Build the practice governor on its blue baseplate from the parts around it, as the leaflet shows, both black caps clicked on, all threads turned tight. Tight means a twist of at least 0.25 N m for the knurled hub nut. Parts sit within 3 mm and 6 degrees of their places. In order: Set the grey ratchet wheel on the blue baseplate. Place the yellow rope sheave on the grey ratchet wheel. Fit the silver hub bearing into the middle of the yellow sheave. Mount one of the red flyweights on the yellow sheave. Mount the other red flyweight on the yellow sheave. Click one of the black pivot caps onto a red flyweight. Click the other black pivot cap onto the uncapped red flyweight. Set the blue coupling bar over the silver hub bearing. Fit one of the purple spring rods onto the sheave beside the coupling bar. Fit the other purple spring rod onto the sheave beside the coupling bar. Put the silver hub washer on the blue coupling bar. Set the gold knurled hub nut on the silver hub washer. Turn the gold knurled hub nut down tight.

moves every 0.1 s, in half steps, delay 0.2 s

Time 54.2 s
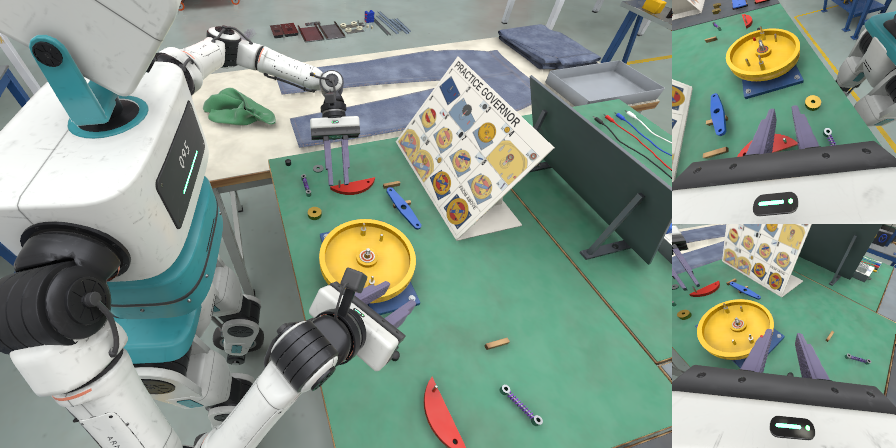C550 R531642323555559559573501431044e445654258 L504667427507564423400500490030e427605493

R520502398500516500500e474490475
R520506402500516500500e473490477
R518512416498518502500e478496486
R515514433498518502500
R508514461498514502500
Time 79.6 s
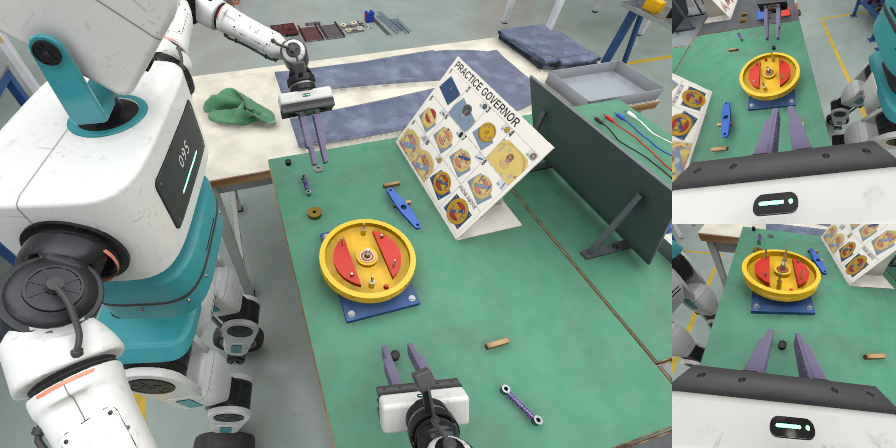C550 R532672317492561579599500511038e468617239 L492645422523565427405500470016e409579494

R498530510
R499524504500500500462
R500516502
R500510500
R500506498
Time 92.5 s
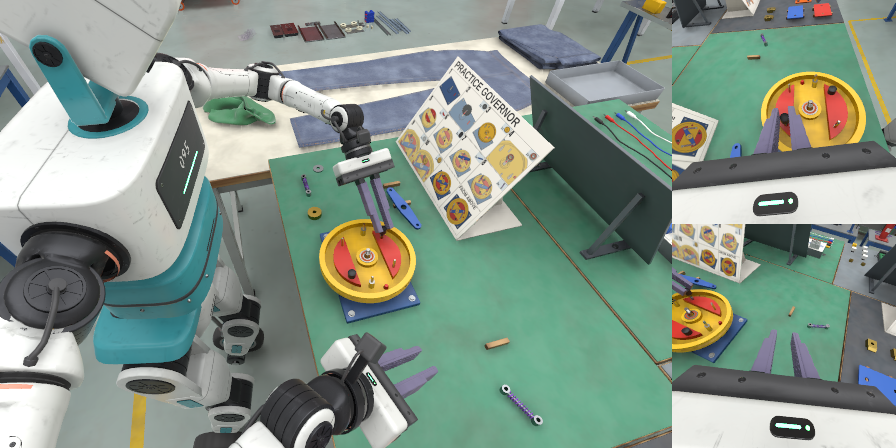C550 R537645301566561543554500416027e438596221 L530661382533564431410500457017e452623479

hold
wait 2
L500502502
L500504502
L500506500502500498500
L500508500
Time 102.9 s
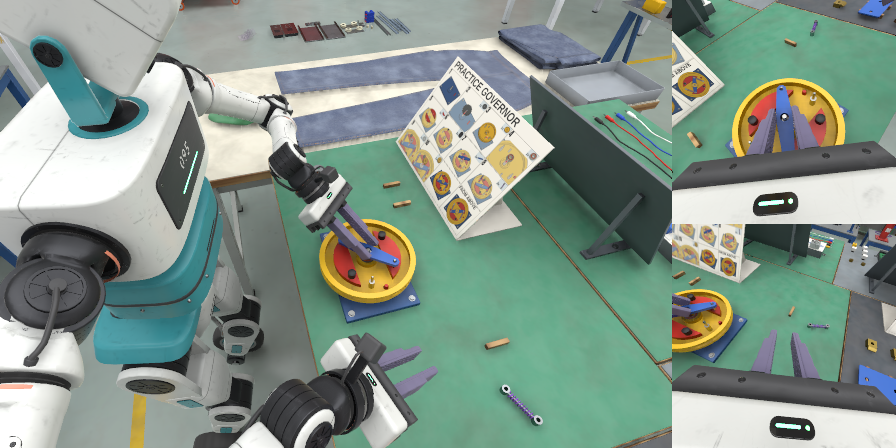C550 R537645301566561543554500416027e438596221 L522664370565568466454500411030e459637463

L500510500
L500510500
L500508500
hold
hold
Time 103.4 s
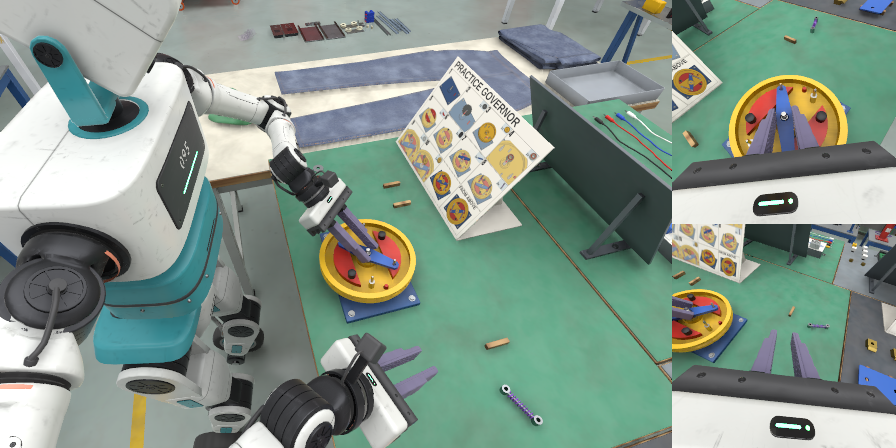C550 R537645301566561543554500416027e438596221 L522667370565568466454500411030e458638463

L500502500500500500510
hold
L500500500
hold
hold
hold
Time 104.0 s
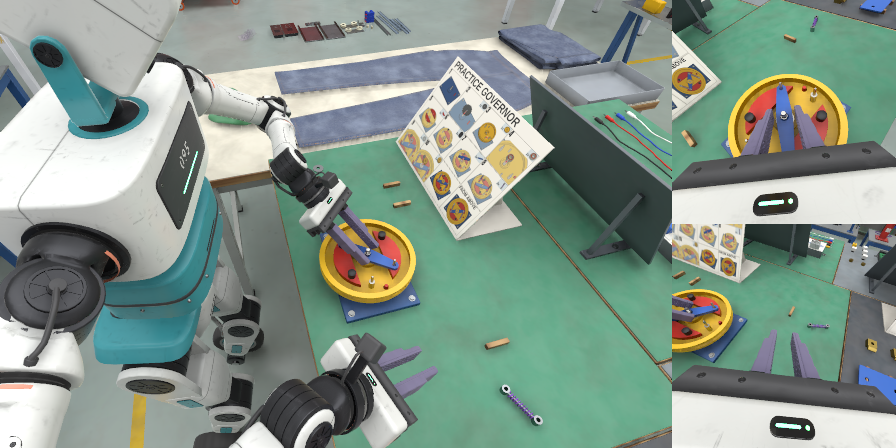C550 R537645301566561543554500416027e438596221 L522667370565568466454500411040e458638463

hold
R512504498500500500540 L500488500
R527510496500500500540 L500470500
R548518493500498500540 L500446502
R566526490500496498540 L499426506
R583532487502496498540 L499412518e531454509
R592536484503498496536 L499404532
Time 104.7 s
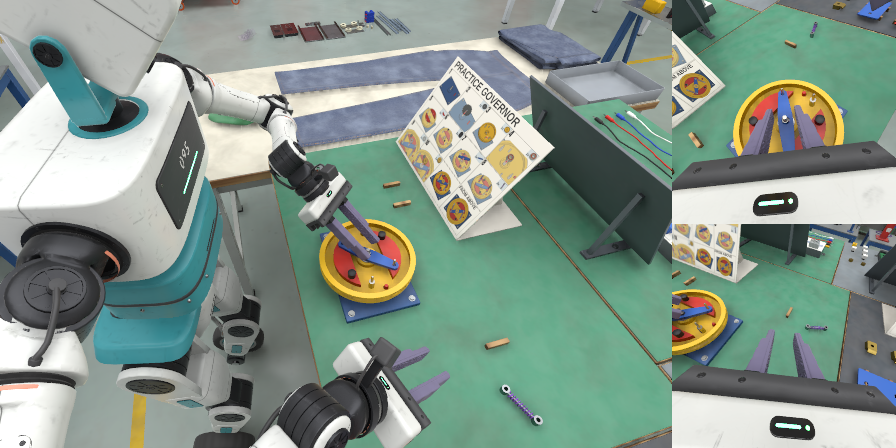C550 R548649300566561544556500417066e445601223 L522656370566567466454500411040e462634463

R596538485501498496500 L498406548
R596540485501496496500 L498414562500498500500
R594542485503496494500 L498426577500496500500
R590544484503496494500 L497436585500496500500
R575546486501496496500 L495446592498496500500
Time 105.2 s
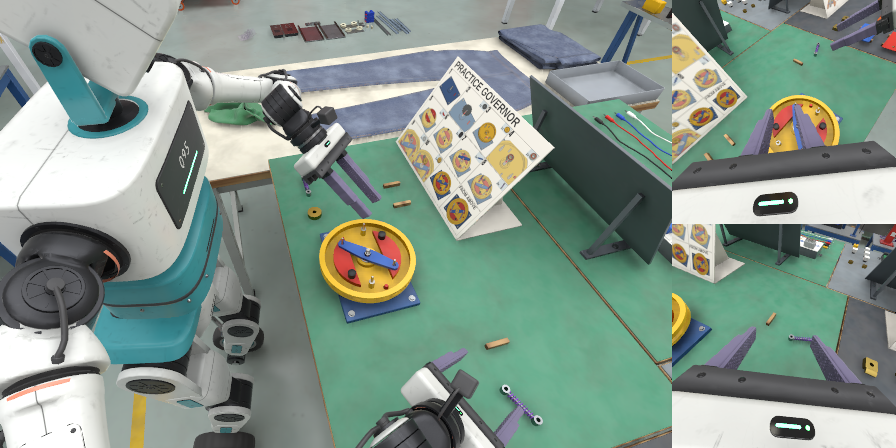C550 R571659297565558548559501419102e461612233 L521633383566567467455500411040e462619473

R558544489501496496500 L496458599498496500500
R533536493501498496500 L496470603500496498500
R515528496501500496500 L495478605500494498500
R505514497500500498500 L495488607498494498500
L495496609498494498500
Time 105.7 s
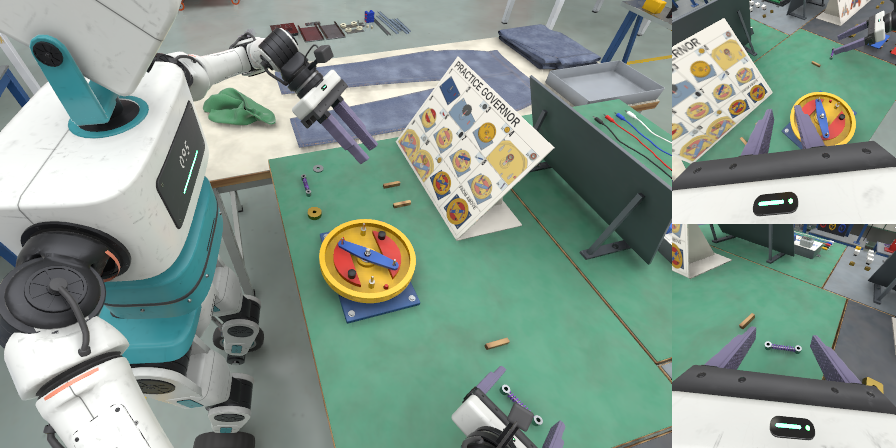C550 R587670294565555553563500422102e470621243 L519621412568567469459500409040e435604492

L495504609500492498500e366366501
L495512607500492498500e391388483
L497524607499490496500
L495538605499488496500
L495554594499488496500
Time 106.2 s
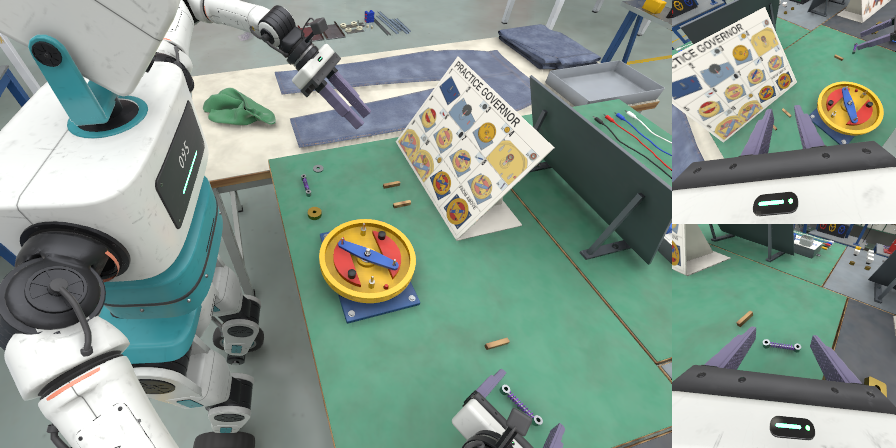C550 R587671294565554553563500422102e470622244 L518622439571565473465500406040e402573492

L497566581499488496500
L497570558500488498500
L496568536500488498500
L497552518500490498500
L499532506
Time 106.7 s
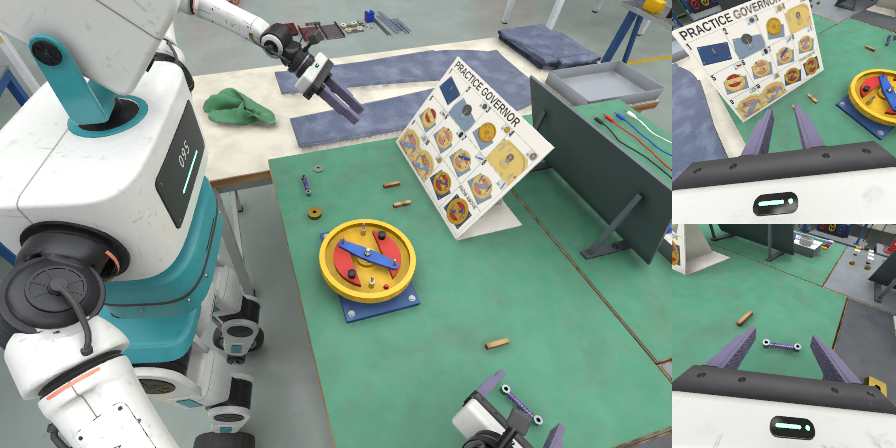C550 R587671294565555552562500422102e470622244 L517639460576562480475500403040e398569490

L500514500
L500504500500498500500
L500500500
hold
hold
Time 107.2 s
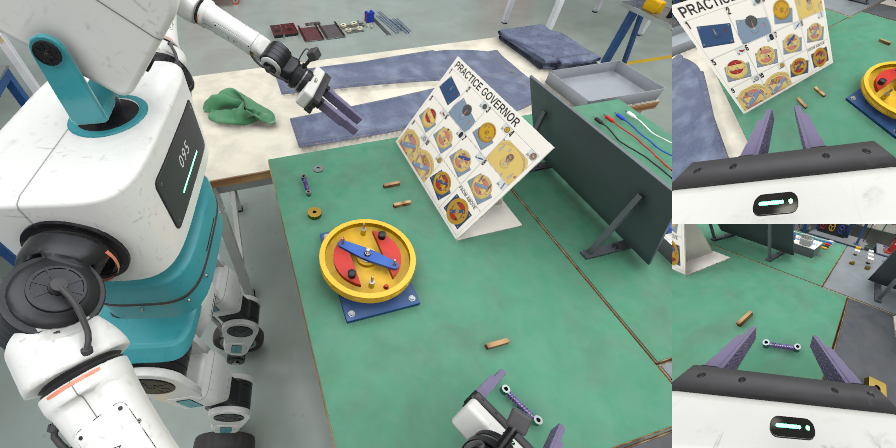C550 R587671294565555552562500422102e470622244 L517645462577561483479500402040e399572491

R504506503
R507512507
R509522509500500498500
R509528508
R507528505
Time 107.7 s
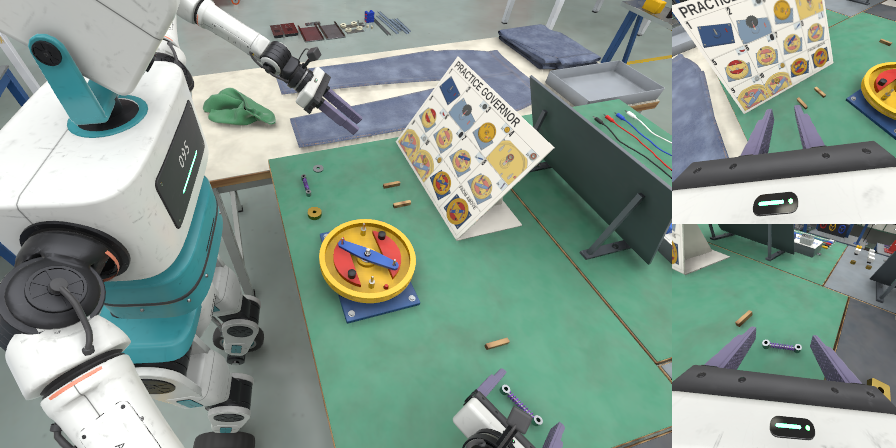C550 R588674295566554553563500422102e471623246 L517645462577561483479500402040e399572491

R504522503500500500460
R500516500500500500460
R500510500500500500460
R500504500500500500460
R500502500500500500490
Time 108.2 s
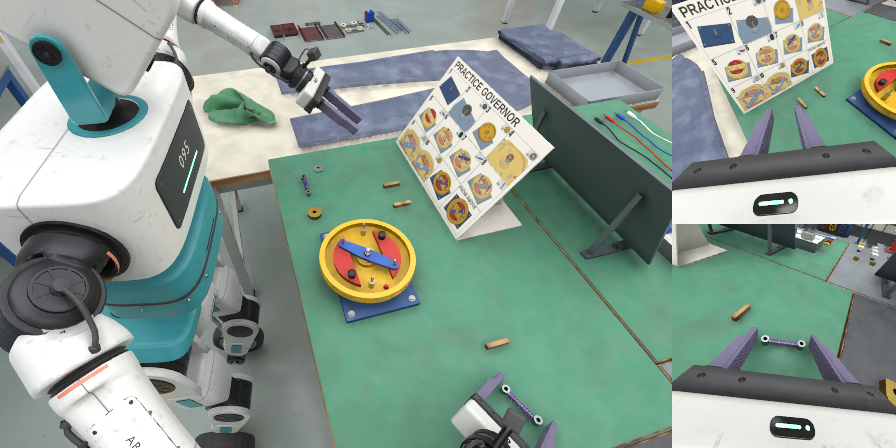C550 R589679296566554553563500422081e472626249 L517645462577561483479500402040e399572491

R500502500500500500490
R500502500500500500490
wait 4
R500490500500498500500
R500478502500494502500
R497460508500484500500
R488452514500474500500
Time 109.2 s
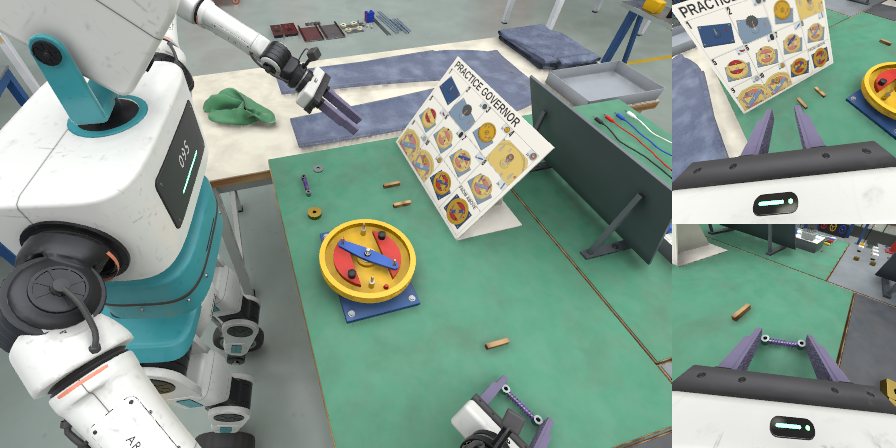C550 R589678296565554554564500423081e473625248 L517645462577561483479500402040e399572491

R475446530500468500500
R462446547500464500500
R448450560500462500500
R438456571500462500500
R433462578502464500500
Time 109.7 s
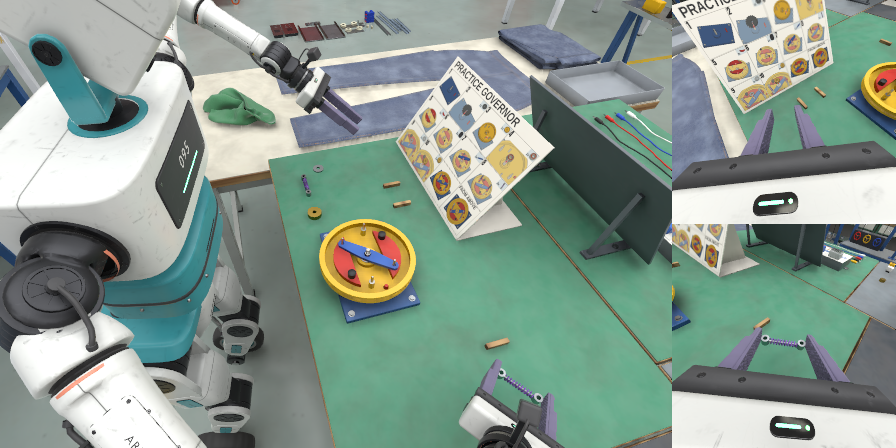C550 R582664304548554569582500443081e475621248 L517645462577561483479500402040e399572491

R428468584502464500500
R428474586500466500500
R428478586500468500500
R426482585502468500500
R426486585502470502500
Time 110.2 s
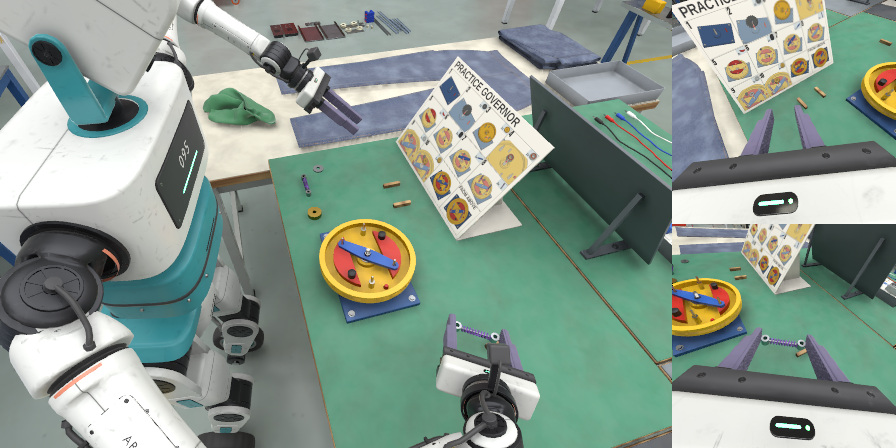C550 R563655326523554581596500473081e476620248 L517645462577561483479500402040e399572491

R428488586500470502500
R428490586500470500500e519500521
R426494585500470500500
R426496585502468500500
R426498585502468500500
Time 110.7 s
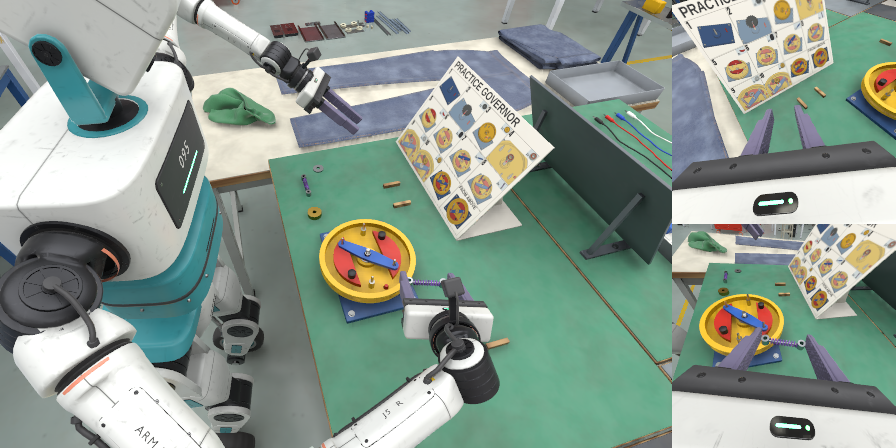C550 R540652352496554584600500505081e480621254 L517645462577561483479499402040e399573491

R428502584500468500500
R430504580500466500500
R433508576500462500500
R441510567500462500500
R451512555500464500500
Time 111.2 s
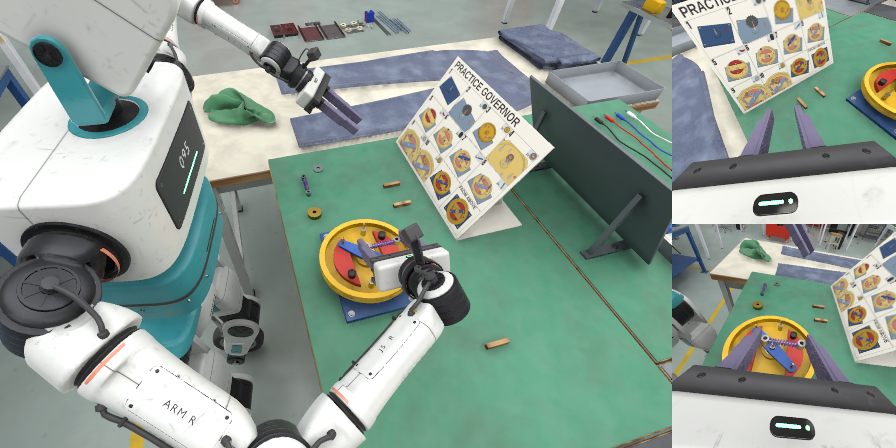C550 R522653373472554579594500533081e488623270 L517645462577561483479500402040e399573491

R463514539500466500500
R476514524500470500500
R488512512500478500500
R495508505500486500500
R498506502
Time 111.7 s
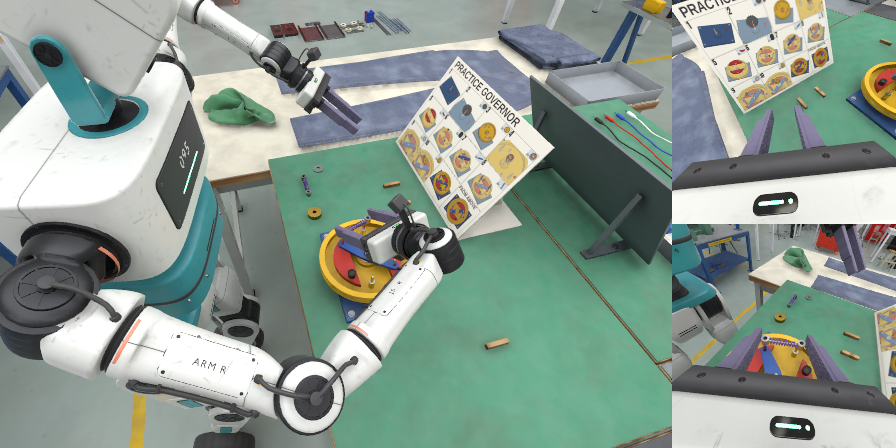C550 R511656385448553566579500562081e493622288 L517645462577561483479500402040e399573491

R500508500
hold
hold
hold
hold
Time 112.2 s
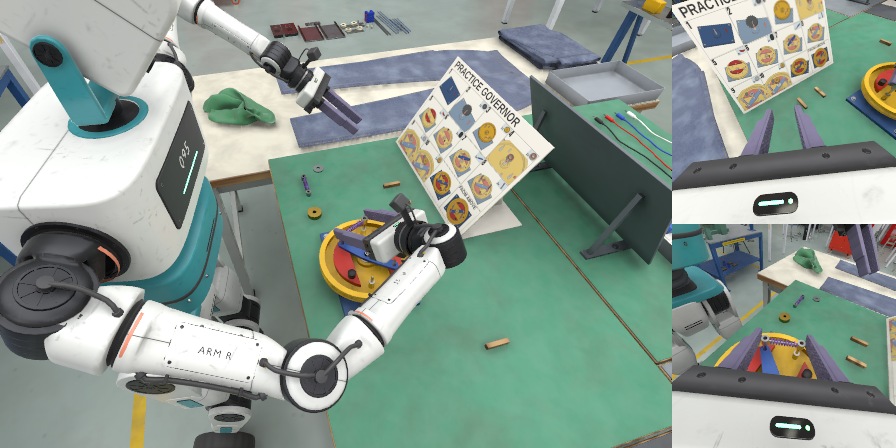C550 R511658385445554564576500565081e494622290 L517645462577561483479500402040e399573491

hold
R500500500
R500502500500500498500
R500506498
R500510498
R500512500
R500510500
R500510500
R500512500
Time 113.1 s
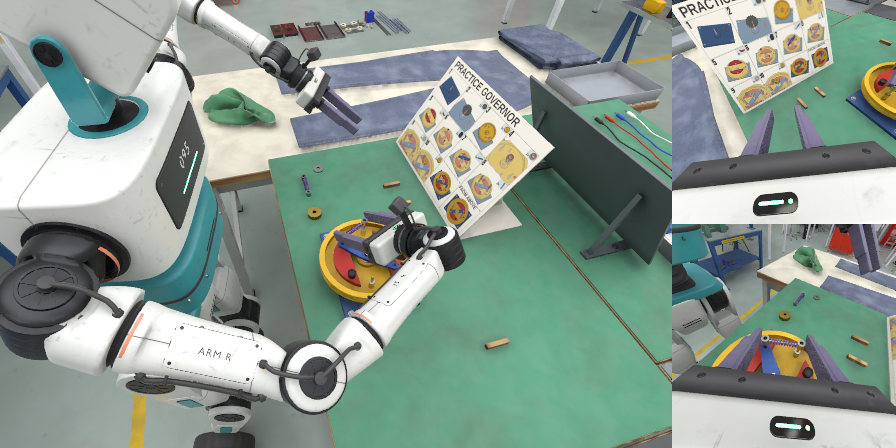C550 R511660385445554564576500565081e493623290 L517645462577561483479500402040e399573491

R500512500
R500510500
R500510500
R500512500
R500508500
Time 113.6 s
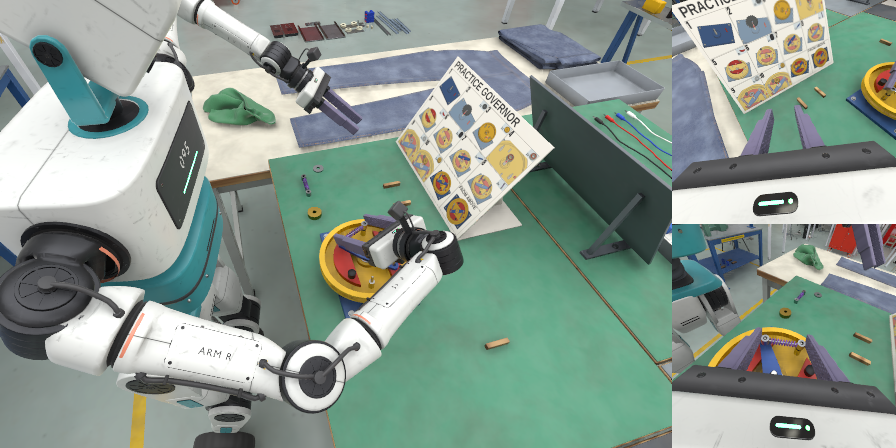C550 R511663385445554564576500565081e493624290 L517645462577561483479500402040e399573491

hold
hold
R500502500498500500510
R502502498
hold
hold
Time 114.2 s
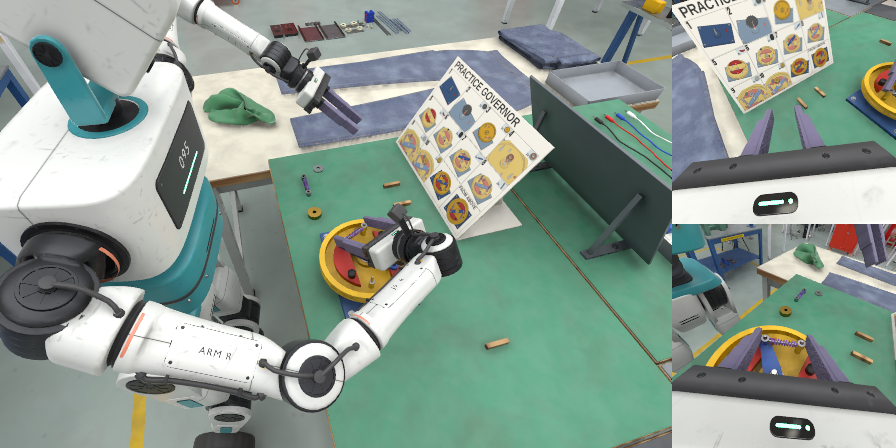C550 R511664385445554564576500565081e493624290 L517645462577561483479500402040e399573491

hold
hold
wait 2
R500488500 L500498502500496500500
R500478502498502500460 L503494509500490500500
R489476520498510500460 L509488530500482498500
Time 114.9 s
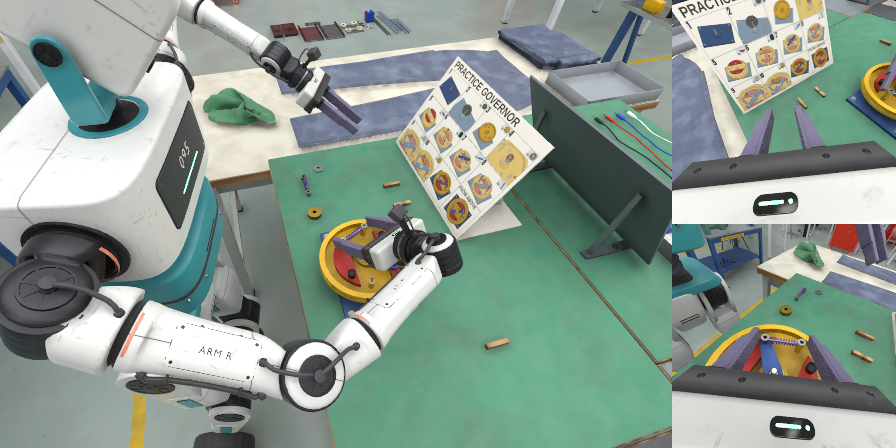C550 R511664384445554564576500565091e493624290 L517645462577561483479500402040e398573491

R475482545500518500460 L515488557500476498500
R460492571500520500500 L523492585498472498500
R452500587500518500460 L528496604498468498500
R446506595500518500478 L531500612500468498500
R446510595500516500500 L529502608503470496500
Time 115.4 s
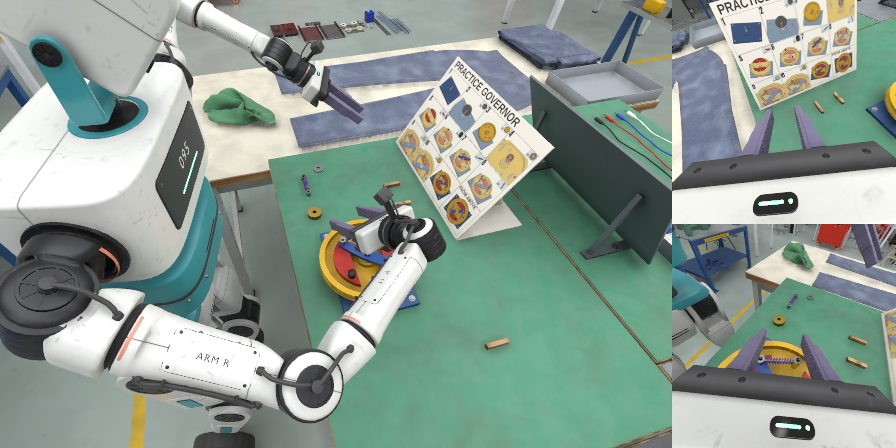C550 R505659396454556570584500555051e492626289 L521643477580560499500499400040e398577491

R447512593502514500500 L523506587503470496500
R449516593502516500500 L516510561500472498500
R449522591500516500500 L508508536500480498500
R449524589500516500500 L502506514502488498500
R457528576500518498500
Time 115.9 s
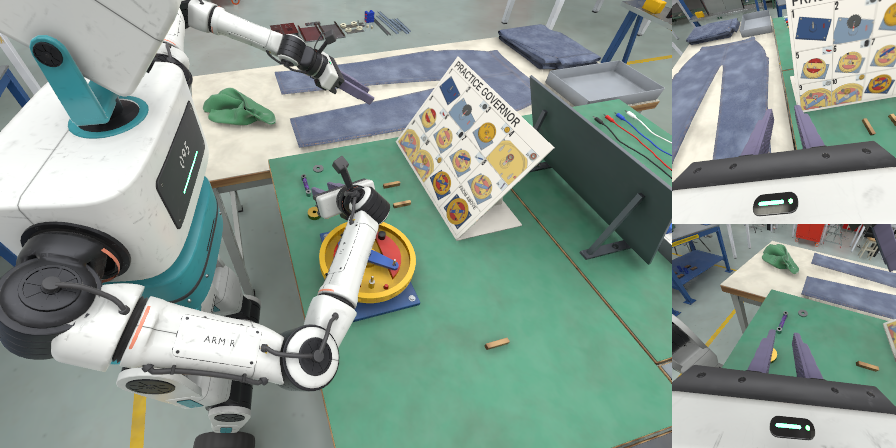C550 R490663422465555576591501542032e490630302 L527644500578558521527499404040e403583493

R466530559500518498500
R480528537500516500500
R491522517500512500500
R499512506
hold
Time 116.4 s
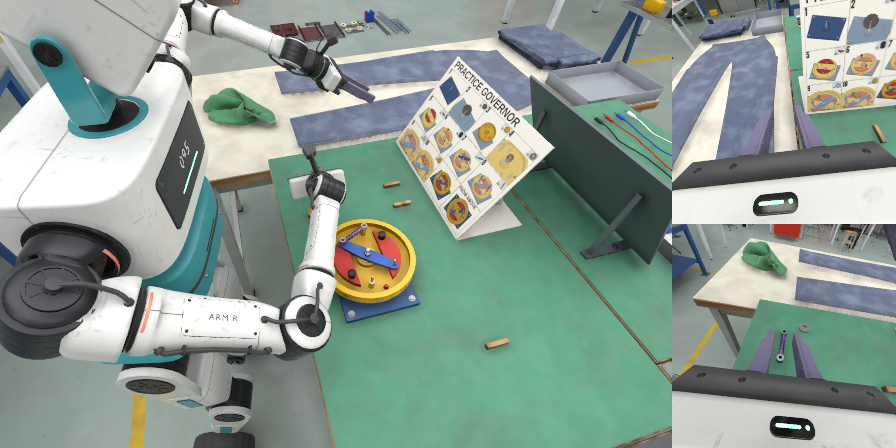C550 R480670439477556580596501528032e487633310 L527645501578558525530500405040e403583493

hold
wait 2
R497506504
R497512508
R496520512
R498528514
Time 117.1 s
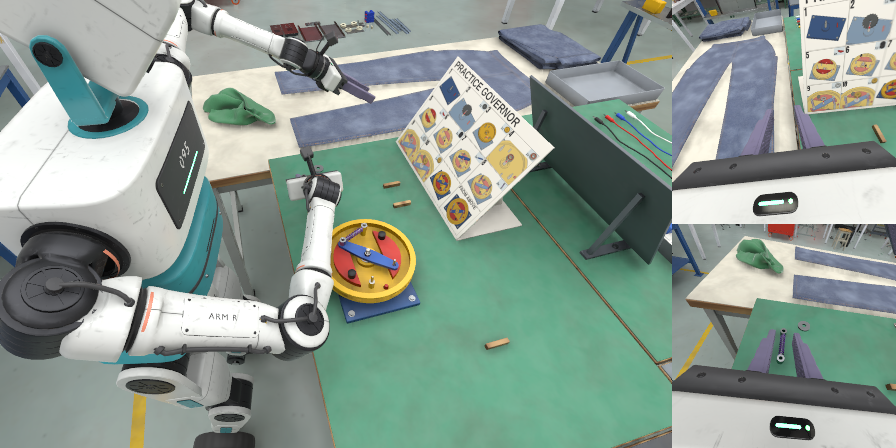C550 R480672440478556580596500526032e486634311 L527645501578558525530500405040e403583493

R498528510
R499522506500500498468
R500516502
R500510500
R500506500
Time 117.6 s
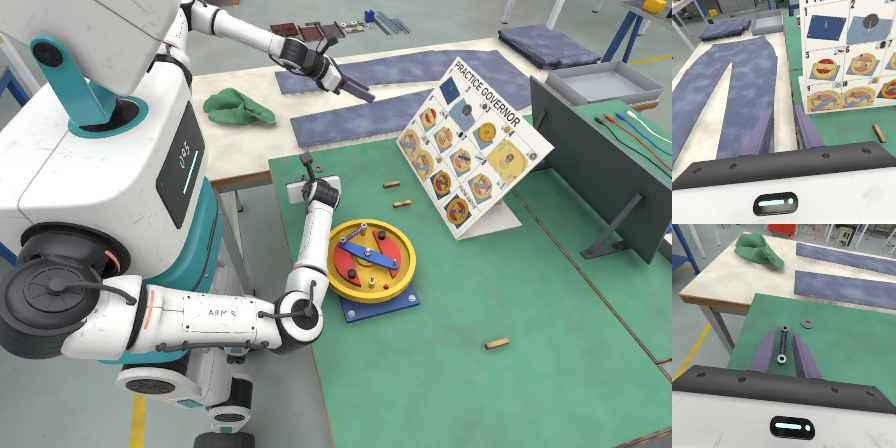C550 R479679442478556580596500527032e484636314 L527645501578558525530500405040e403583493

hold
hold
hold
hold
R500490498500502500500
R503476496500506500500
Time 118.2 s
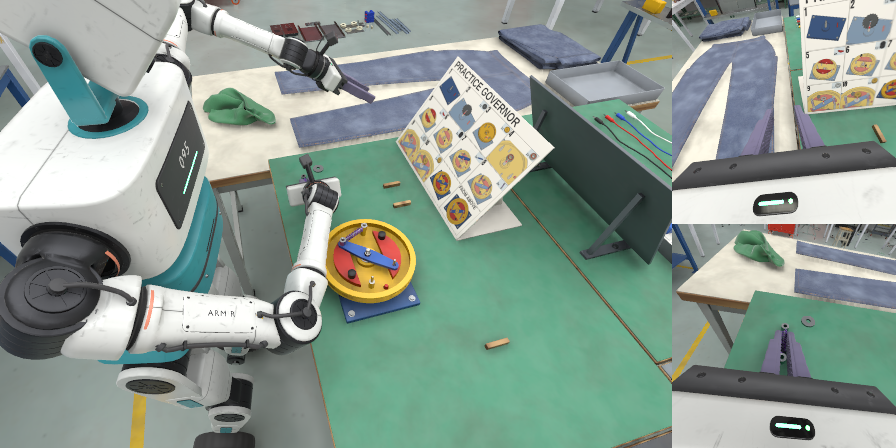C550 R479679442478556580596499527011e483636314 L527645501578558525530500405040e403583493

R508456491500514500500
R513442480500522500500
R525436457500528500500
R536438439500532502500
R544446426500530502500
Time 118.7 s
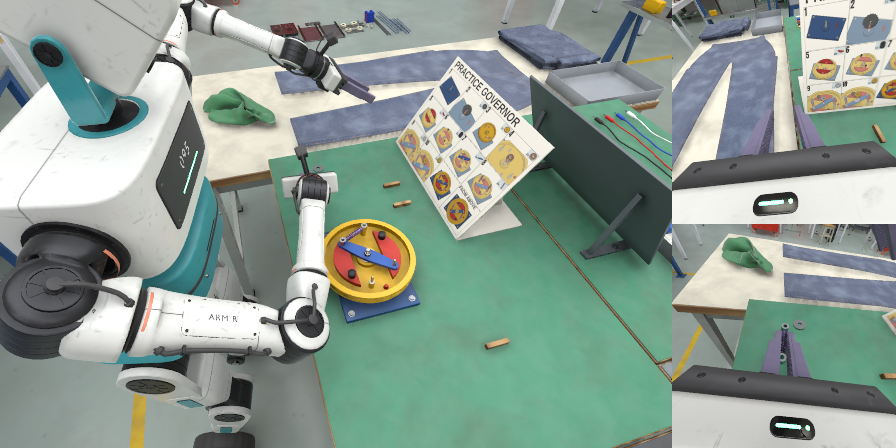C550 R484666435495556583600499507011e488633306 L527645501578558524530500405040e403583493

R548458419500528502500
R550468415500528502500
R552474413500526500500
R553480411500524500500e488494423
R553484411500524500500e486492423
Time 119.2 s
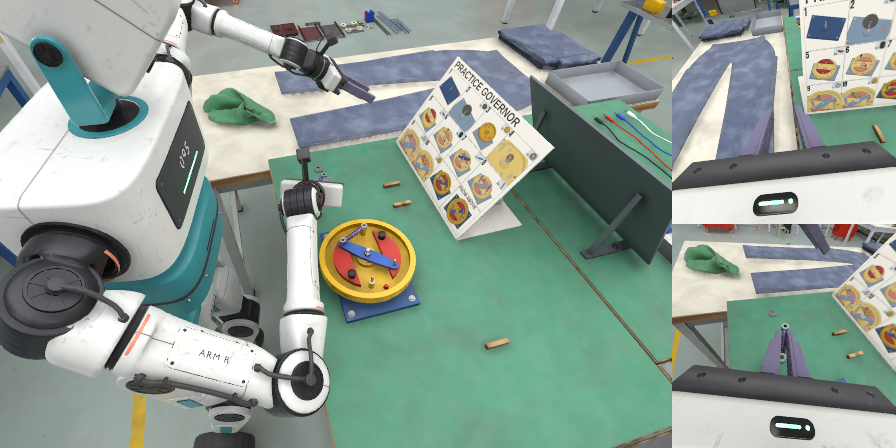C550 R496656414514556582599499483011e487634286 L527645501578558524530500405040e403583493

R555488410500524500500e480494426
R555492410500524502500e475492427
R555494408500524502500e473490429
R555498408500526500500e468490432
R553502407500528500500
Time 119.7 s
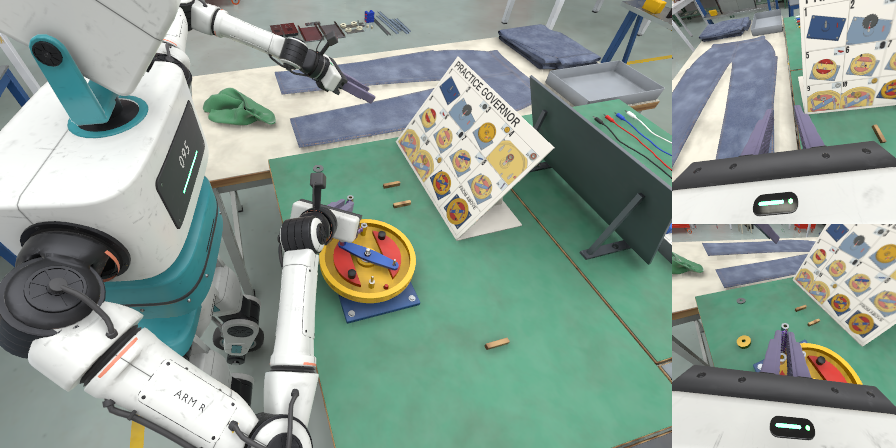C550 R511652389532556576592500461011e481631265 L527645501578558524530500405040e403583493

R553504409500528500500
R552510413498532500500
R550514419498534500500
R538516437500532500500
R523516459500530500500e482518499
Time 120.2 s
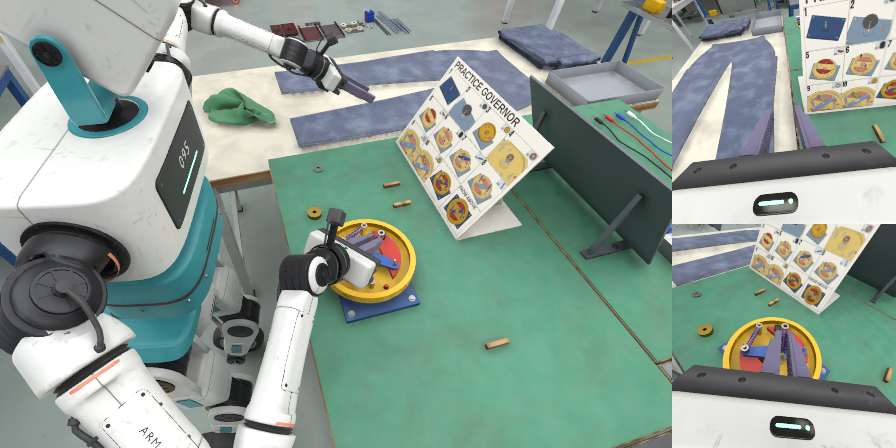C550 R526654364553556564577500436011e470631250 L527645501578558524530500405040e403583493

R511514480500522500500
R505512495500514500500
R502510498
R500508500
R500506500
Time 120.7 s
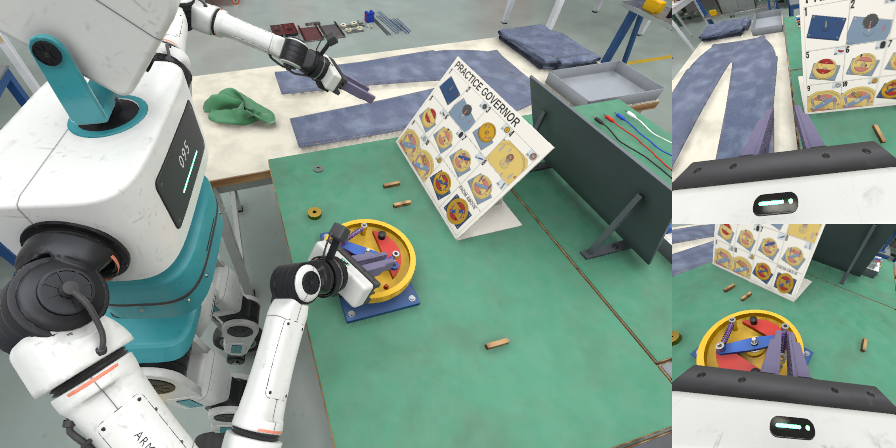C550 R529658358563556554564500424011e467635251 L527645501578558525530500405040e403583493

hold
hold
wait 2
R500500502498500498500
hold
R498504502498502498500
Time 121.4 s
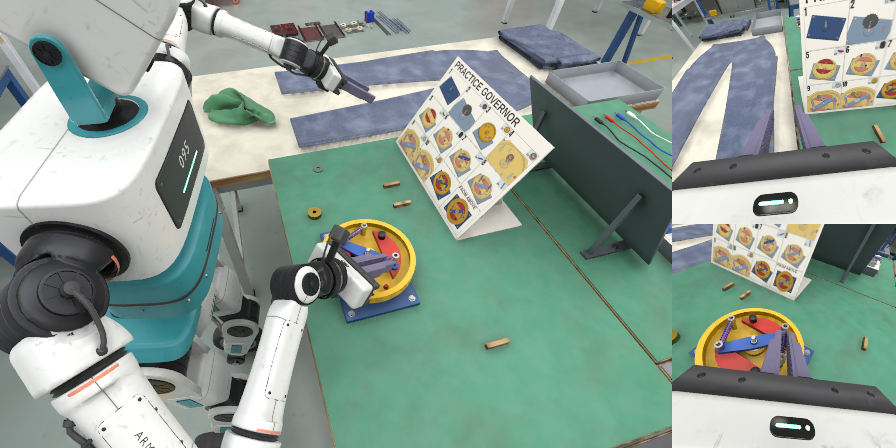C550 R529658359564556553565499424011e467636252 L527645501578558525530500405040e403583493

R500508500
R500510500
R500510500
R500510500
R500510500
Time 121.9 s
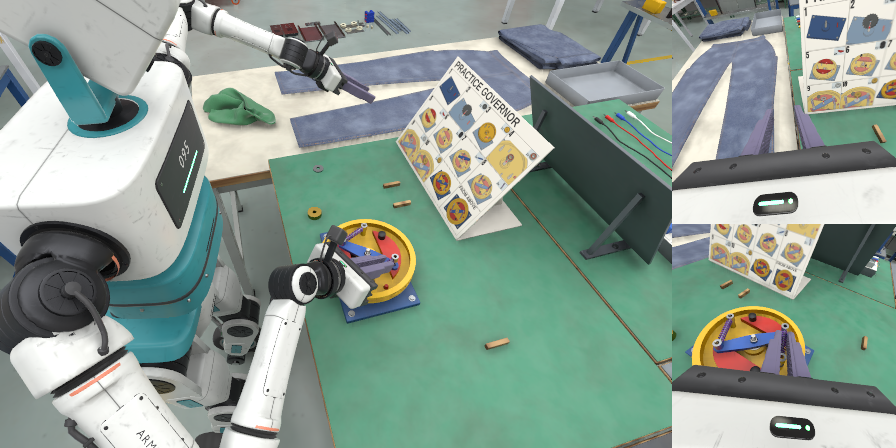C550 R529660359565556552564498423011e466637252 L527645501578558525530500405040e403583493

R500510500
R500510500e487518506
R500510500e473536514
R500510500e464544521
R500508500e469536517
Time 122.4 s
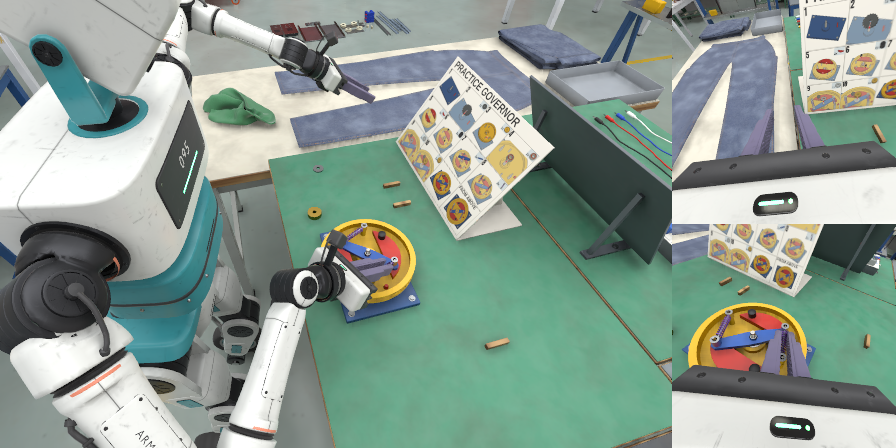C550 R529663359564556553564498423011e463641254 L527645501578558525530500405040e403583493

Re484518510
hold
hold
R498494510500498498511e461548540
R499496504500500498500e423586577
